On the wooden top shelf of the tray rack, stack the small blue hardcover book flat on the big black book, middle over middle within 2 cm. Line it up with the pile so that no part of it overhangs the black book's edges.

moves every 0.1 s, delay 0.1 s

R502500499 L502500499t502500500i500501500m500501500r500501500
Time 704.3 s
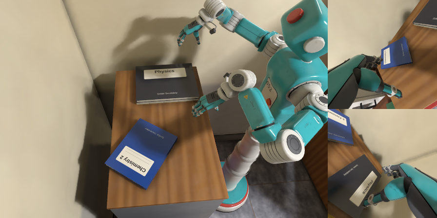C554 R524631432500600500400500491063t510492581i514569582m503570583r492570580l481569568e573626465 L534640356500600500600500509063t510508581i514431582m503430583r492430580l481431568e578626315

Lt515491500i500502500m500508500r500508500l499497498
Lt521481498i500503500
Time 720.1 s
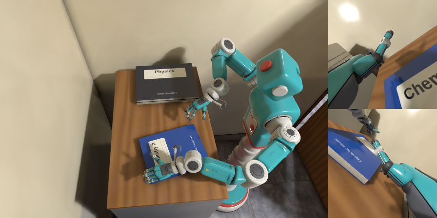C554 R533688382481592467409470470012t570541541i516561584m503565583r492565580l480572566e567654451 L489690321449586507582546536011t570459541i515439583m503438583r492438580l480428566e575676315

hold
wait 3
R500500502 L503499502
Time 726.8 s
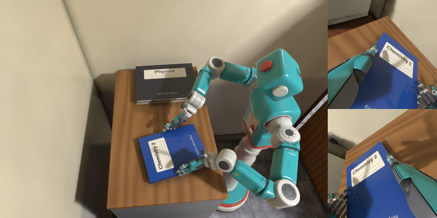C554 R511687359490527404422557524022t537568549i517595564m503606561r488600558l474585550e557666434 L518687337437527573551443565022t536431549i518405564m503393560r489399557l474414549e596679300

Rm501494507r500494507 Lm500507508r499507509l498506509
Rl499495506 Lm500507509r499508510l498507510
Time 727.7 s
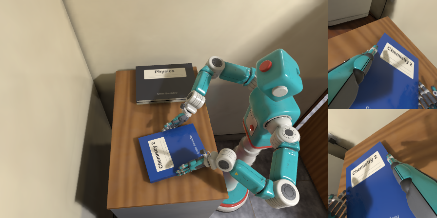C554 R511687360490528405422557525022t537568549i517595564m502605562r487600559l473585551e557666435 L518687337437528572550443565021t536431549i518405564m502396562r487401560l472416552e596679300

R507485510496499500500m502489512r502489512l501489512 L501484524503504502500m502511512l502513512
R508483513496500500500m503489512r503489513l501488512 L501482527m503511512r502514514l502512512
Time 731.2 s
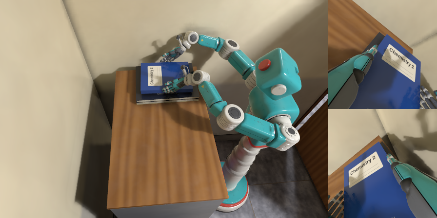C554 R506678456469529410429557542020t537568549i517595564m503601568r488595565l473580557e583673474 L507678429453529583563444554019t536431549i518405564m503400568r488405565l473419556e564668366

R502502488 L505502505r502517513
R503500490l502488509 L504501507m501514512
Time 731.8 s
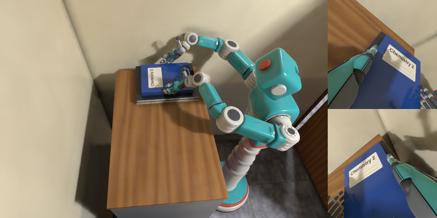C554 R506680456470528409429557541020t537568549i517595564m503600568r489594565l474579558e583674474 L508680428453529583562444555019t536431549i518405564m503400569r488406566l473420558e564669364

Rm501484513 Lm502513511l502513509
R502498489 L503499506m501512510
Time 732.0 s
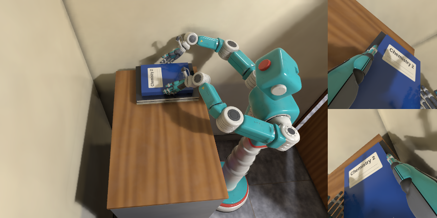C554 R506680456470528409429557541019t537568549i517595564m503600568r489595566l474579558e583674474 L508680428453529583562444555019t536431549i518405564m503400569r488406566l474420558e564669364

R502498492496498501500m501485513l501490508 L503499505504503501500r501514511l502512509
R502497495496500501500m501486512 L503498503
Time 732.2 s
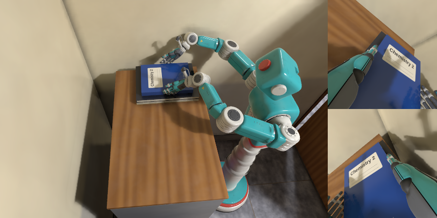C554 R506680456470528409429557541019t537568549i517595564m503600569r489594566l474579558e583674474 L508680428453528583562444554019t536431549i518405564m503400569r488406566l474421558e564669364

R501497498497502500500m501485512r502484512l501491507 L503497500504504501500r501514511
R502494500497503500500 L505495497m501510508l502510507
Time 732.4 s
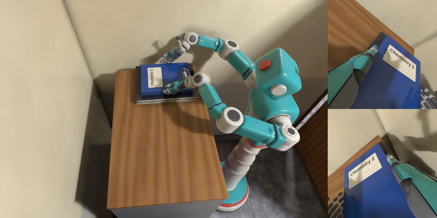C554 R506680457468528409429557542018t537568549i517595564m503598572r489592568l474577560e583674474 L508679427453528584563444554018t536431549i518405564m503402571r488407568l474422559e563669364

R503490501497504500500m501489508r502487509l501494504 L506491495r501510508l502508506
R507482501497504501500r501490506l501496503 L510483495m502506505r501508505l502505504e501491496
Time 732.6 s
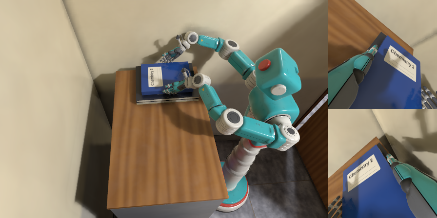C554 R506679459465527410431557544016t537568549i517595564m503594575r489588572l474574563e583674475 L508679426455527585564443552016t536431549i518405564m503405574r488411571l474426562e563669362

R513474500498503501500m501494504r501493504l501498502 L515474497m502504503r502505503l502502502e505481496
R520467499m501497502l501500500 L521467499m501502501r502503502l501500500e506477501
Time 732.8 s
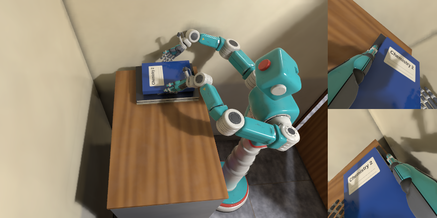C554 R507675460462526411432558546014t537568549i517595564m503589579r489585574l475572564e584673475 L510675426455526585564443551015t536431549i518405564m504408576r488414573l475428565e563667360

R524463499m500508494r500506496l500505496 L524464501501501500500m499494494r500493495l499495496e510474502
R523465499m499512491r499511492l499507494 L522466502m499491493r499489491l498492493e512475502
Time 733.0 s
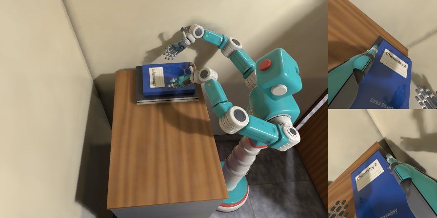C554 R511668459462526411432558546013t537568549i517595564m504587580r490581576l475572564e586671476 L515667426456525586565443550014t536431549i518405564m504409577r490416574l476428565e565662359

R519472499m499510491r499511491 L518472501m499492493l498493493e511479504
R513482498500500500500r499507494l499504496 L513482500m499495495r499495494l499495495e508486504
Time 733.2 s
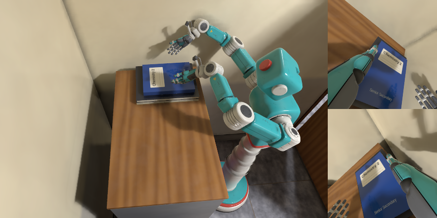C554 R515661460462525411432558546018t537568549i517595564m503596573r489589571l475577560e587670476 L519661427456525586565442550018t536431549i518405564m504402571r489408568l475423560e567656360

R507491498m500503497r499505495l499503497 L507492499
Rm500503497
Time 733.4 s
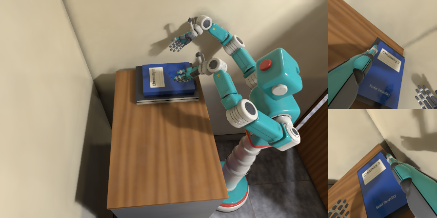C554 R517658460461525411433558546019t537568549i517595564m503599570r489593567l474579558e588669476 L521658427456525586565442550018t536431549i518405564m503401571r489405565l474420557e569652360

Ll500499499
Rr500501499
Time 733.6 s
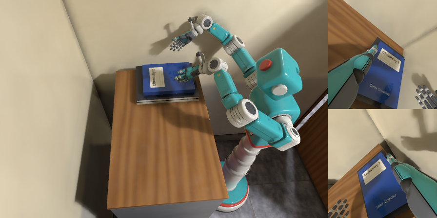C554 R517658460462525411433558546020t537568549i517595564m503601568r488595565l474580557e588668476 L521657427456525586565442550018t536431549i518405564m503401570r488405564l474419557e569652360

Rm500500499
hold
R502499498m499500500 L502499497
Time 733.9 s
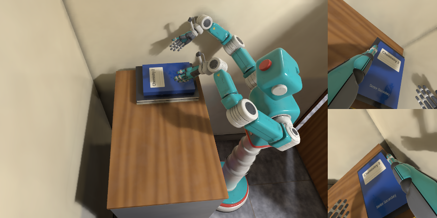C554 R517658460462525411433558546019t537568549i517595564m503600570r488596564l474581557e588669476 L521658427456525586565442550018t536431549i518405564m503401570r488405564l474419556e569652360

R501499496m500499500 L503499496
Rm500502497 L503500496
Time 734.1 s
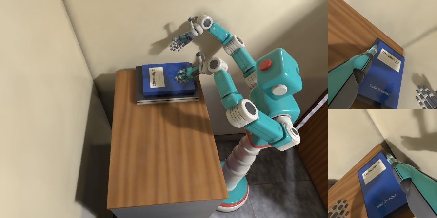C554 R517658460462525411433558546019t537568549i517595564m503599570r488596564l474581557e588669476 L521657427456525586565442550018t536431549i518405564m503401570r488405564l474419556e569652360

R502499497 Lm500498497
hold
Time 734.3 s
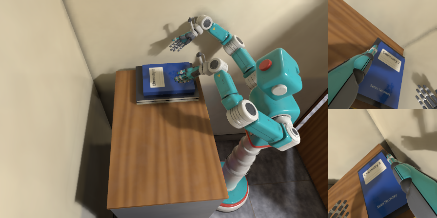C554 R517657459462525411433558546019t537568549i517595564m503598571r488596564l474581557e588668476 L521657426456525586565442550018t536431549i518405564m503401570r488405564l474419556e569651359

hold
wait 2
Rm500499500
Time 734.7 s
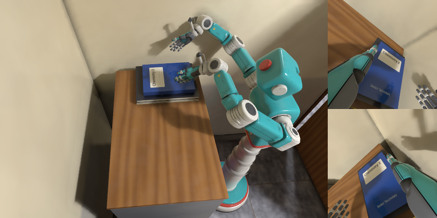C554 R517657459462525411433558546019t537568549i517595564m503599570r488596564l474581557e588668476 L521658426456525586565442550018t536431549i518405564m503401570r488405564l474419556e569652359

Rm500502497
hold
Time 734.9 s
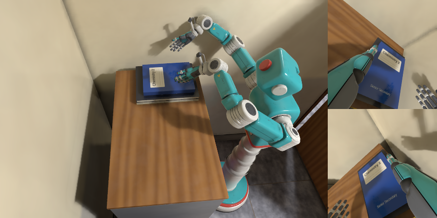C554 R517657459462525411433558546019t537568549i517595564m503598571r488596564l474581557e588668476 L521658426456525586565442550018t536431549i518405564m503401570r488405564l474419556e569652359

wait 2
Rm500499500
Rm500502497
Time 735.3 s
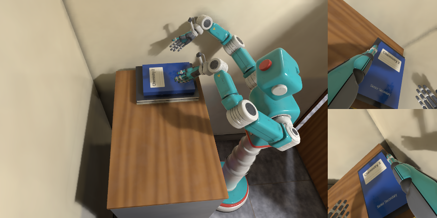C554 R517657459462525411433558546019t537568549i517595564m503599570r488596564l474581557e588668476 L521658426456525586565442550019t536431549i518405564m503400569r488405564l474419556e569652359

hold
hold
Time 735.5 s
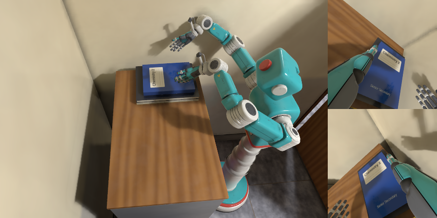C554 R517657459462525411433558546019t537568549i517595564m503598571r488596564l474581557e588668476 L521658426456525586565442550019t536431549i518405564m503400569r488405564l474419556e569652359

hold
Lm500498498
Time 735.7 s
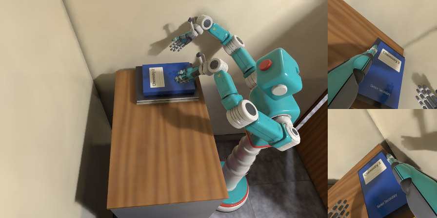C554 R517657459462525411433558546019t537568549i517595564m503599570r488596564l474581557e588668476 L521658426456525586565442550019t536431549i518405564m503400569r488405564l474419556e569652359

Rm500499500
hold
Rm500502497 Lm500499498
hold
hold
Lm500499499
Lm500499499
Rm500499500
Rm500502497 Lm500499498
hold
hold
Lm500499499
Rm500499500
Rm500502497
Rm500499500 Lm500499498
Rm500503496
hold
Lm500499499
Lm500499499
hold
Lm500499498
hold
Rm500499500
Rm500502497 Lm500499499
hold
hold
Lm500499498
hold
Rm500499500
Lm500499499
Lm500499499
Rm500504495
Lm500499498
Rm500504495
hold
Rm500499500 Lm500499499
Rm500502497
hold
Lm500499498
hold
hold
Lm500499499
Rm500499500 Lm500499499
hold
Rm500502497 Lm500499499
hold
hold
hold
hold
hold
Rm500499500
Rm500502497
hold
hold
hold
Rm500499500
Rm500502497
hold
hold
hold
hold
Rm500499500
hold
hold
Rm500504496
hold
hold
Rm500500499
Rm500500499
hold
Rm500499500
hold
Rm500503497
hold
hold
Rm500500499
Rm500500499
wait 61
done
